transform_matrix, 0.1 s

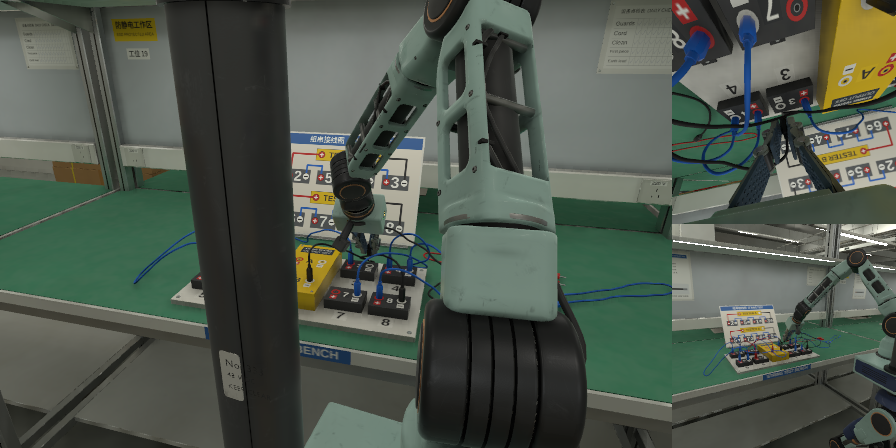R 598 275 942, 64 7 -76, -11 99 -1, 12. Base. Camera -262 10 1357, 86 35 -37, 37 -93 -1
matrix: -0.757 -0.112 0.644 0.598 -0.090 0.994 0.068 0.275 -0.647 -0.007 -0.762 0.942; gripper: 0.012
base: 0.000 0.000 0.000

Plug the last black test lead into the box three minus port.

matrix: -0.757 -0.112 0.643 0.598 -0.089 0.994 0.068 0.274 -0.647 -0.006 -0.762 0.940; gripper: 0.000
